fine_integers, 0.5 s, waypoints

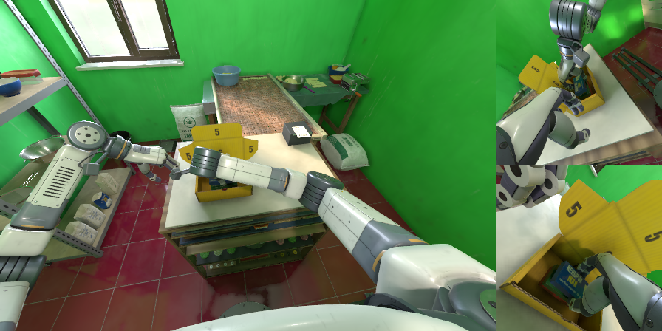R 555 23 83, 4 -24 -97, 100 4 3, 44, tips 15 16 124, 24 75 125, 7 75 126, -10 42 56, -22 42 51. L 531 211 141, 2 -10 -99, -16 98 -10, 36, tips 15 -21 124, 23 -72 125, 6 -73 125, -10 -40 66, -21 -39 60. Base. Head -9 46. Camera 130 -12 572, 69 -10 -72, -15 -99 0
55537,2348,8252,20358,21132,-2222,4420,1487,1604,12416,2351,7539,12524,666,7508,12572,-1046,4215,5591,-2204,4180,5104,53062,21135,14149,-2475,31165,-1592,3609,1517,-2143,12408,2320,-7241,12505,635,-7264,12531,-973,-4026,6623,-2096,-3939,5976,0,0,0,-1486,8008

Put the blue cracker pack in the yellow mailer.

55892,2300,6665,20349,21137,-2190,2962,1518,2805,12230,2359,6918,12460,644,6868,12436,-1067,4240,5563,-2134,4092,5160,53072,21121,14149,-2475,31166,-1588,3581,1516,-2120,12385,2322,-7312,12526,638,-7259,12535,-989,-4028,6534,-2074,-3941,5991,-1,1,1,-1465,8006
